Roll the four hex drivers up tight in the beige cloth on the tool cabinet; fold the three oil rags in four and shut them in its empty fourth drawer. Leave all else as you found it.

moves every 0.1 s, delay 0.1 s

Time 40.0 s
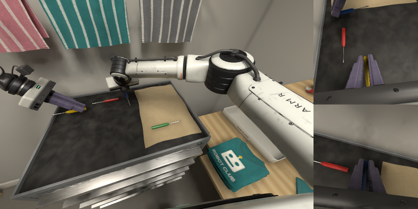C545 R454593369471577557589499546013e547531309 L413592333562577518529500404013e372552246 E492545

R511499484500485499500
R513500483500485499500
R515500482499484500500
R517500481499484500500
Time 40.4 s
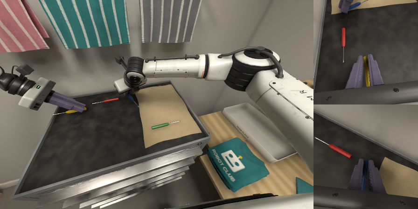C545 R460592361459577548575498566013e562531310 L413592333562577519529500404013e372552246 E492545

R517499481499485500500e531499498
R517499480499485500500e531497496
R518500480499484500500
R519501479499484499500
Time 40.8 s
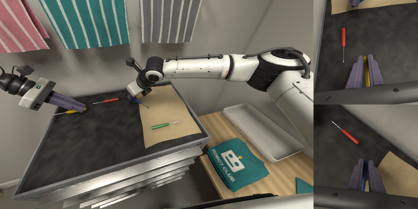C545 R466592354450577538560499580013e573531309 L413592333562577519529500404013e372552246 E492545

R520500479499484499500
R519500479499484500500
R519500479499484500500
R519500480499484499500
